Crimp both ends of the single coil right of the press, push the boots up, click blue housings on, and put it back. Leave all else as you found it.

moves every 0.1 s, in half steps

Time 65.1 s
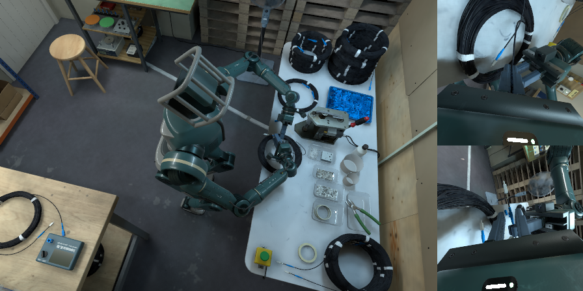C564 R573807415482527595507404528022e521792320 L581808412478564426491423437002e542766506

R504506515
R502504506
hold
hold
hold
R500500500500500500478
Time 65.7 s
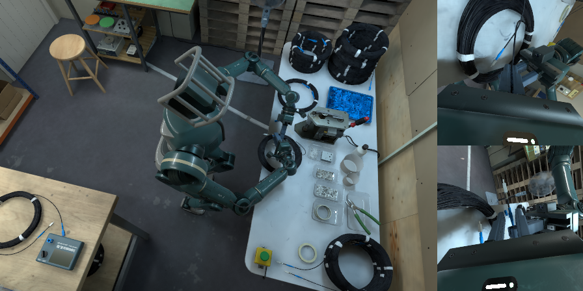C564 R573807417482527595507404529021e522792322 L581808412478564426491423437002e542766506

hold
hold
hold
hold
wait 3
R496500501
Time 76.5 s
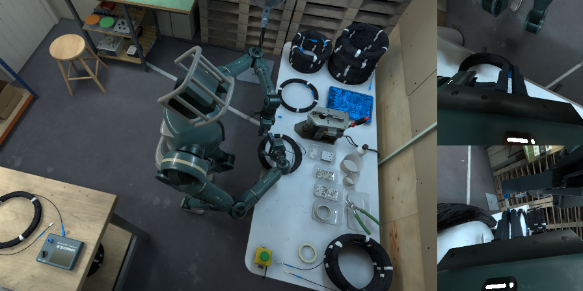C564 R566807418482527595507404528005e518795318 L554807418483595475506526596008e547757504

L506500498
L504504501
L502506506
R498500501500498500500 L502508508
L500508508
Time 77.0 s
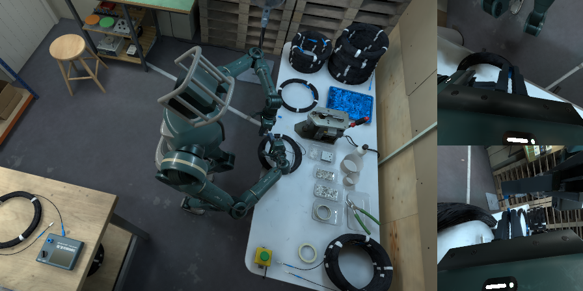C564 R566808418483527595507404529005e518795318 L554807418482595475504526596008e547757505

L502508506500504494500
L503508503498508486500
L505504503497510482500
L504502501497508482500
L506498498
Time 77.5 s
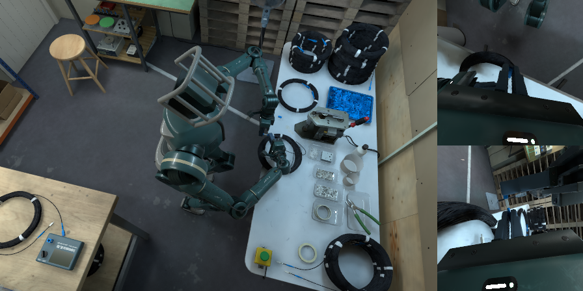C564 R566808418483527595506404529005e518794318 L555808419491596474513527595008e545757506

L507496496501502496500
hold
L507498496
L506498498
hold
hold
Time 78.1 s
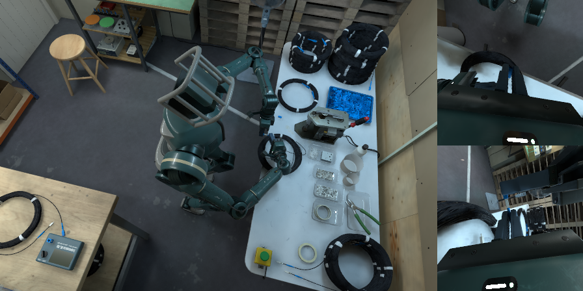C564 R567807418483527595507404528005e518794318 L555808418491596475514526595008e546757506

L500498500
L492498500497500497500
L482498503493500498500
L476498504488498501500
L478498504482498503500
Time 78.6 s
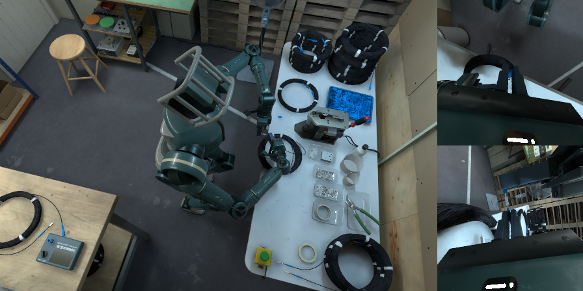C564 R566807418482527595507404528005e518794318 L552807419492595470514531594008e542757509

L484498500478500504500
L492498500486500502500
hold
hold
hold
L501506504490508501500
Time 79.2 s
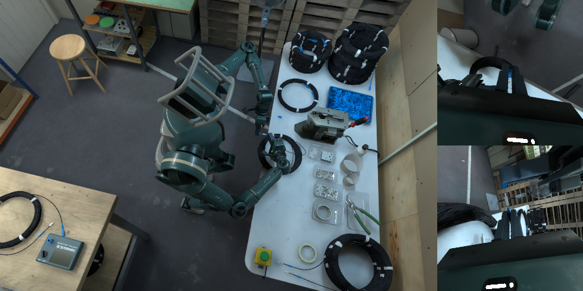C564 R566807418482527595507404528005e518794318 L550807419491592461513540591008e537755513

L504508507484514500500
L510506506487510499500
L512502499496502501500
L511498495500498508500
L509496496504496514500
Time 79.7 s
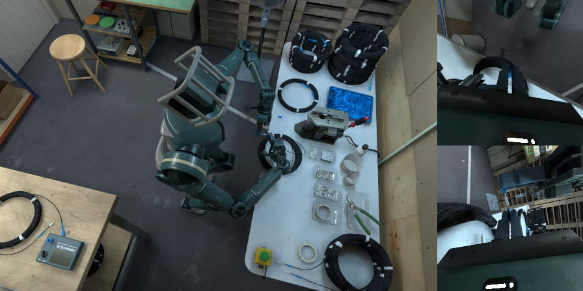C564 R566807418482527595507404528005e518794318 L552808419487588454517548586008e534755515

L507494496505494517500
L505492497505494517500
L506494498503498512500
L506498498
L508500498
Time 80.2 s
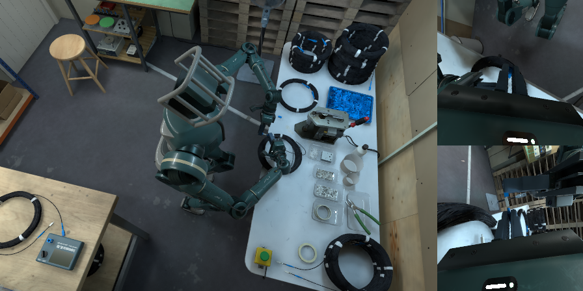C564 R566807418482527595507404528005e518794318 L554807418478587456509547588008e538756512

L506502498
L504504501
L501508504
L501510504
L499512504
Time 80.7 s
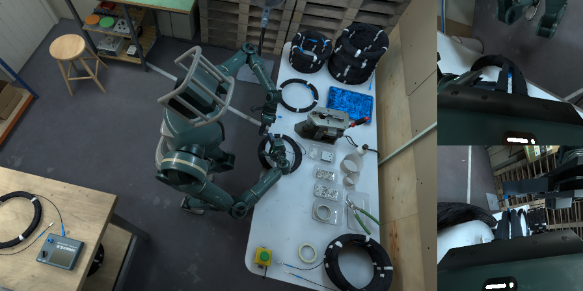C564 R566808418482527595506404529005e518794318 L554808418478587456509547588008e538757512

L501510504500500492500
L503508503498502486500
L503504503497504482500
L504502501497506482500
L506498498
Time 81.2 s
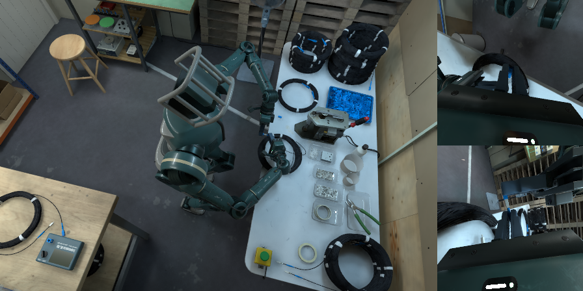C564 R566808418483527595506404529005e518794318 L555809419487588454518548586008e536756514

L508496498499500496500
hold
hold
hold
L504500499
L510500497
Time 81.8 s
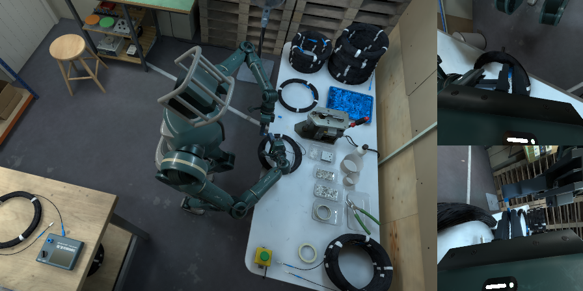C564 R566807418482527595507404528005e518794318 L556808418489588453518548586008e536756514

L515498496501500498500
L519498495
L521498494
R498500501 L523500494500500500500e514498490
L528500495
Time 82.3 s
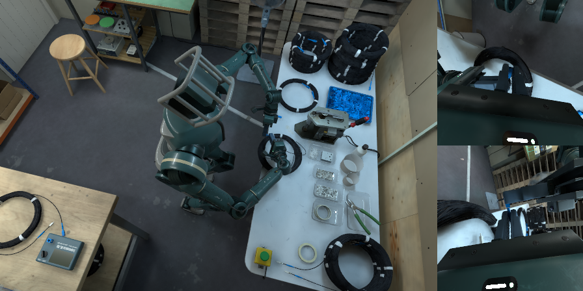C564 R567807418483527595507404528005e518794318 L559808417488588454519547586008e539757512

L530498494
L530498496
L528498497
L522498498
L515498500
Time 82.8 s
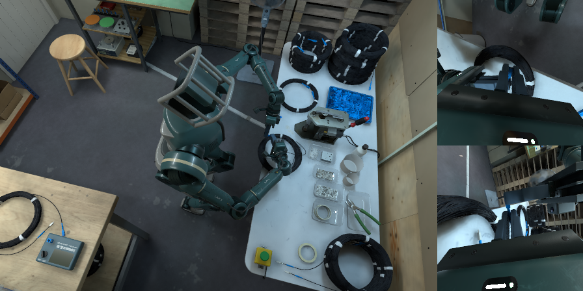C564 R569808417486528595507404529005e518794318 L561808416485588455520547586008e540757510

L507498502
L503500503
hold
hold
hold
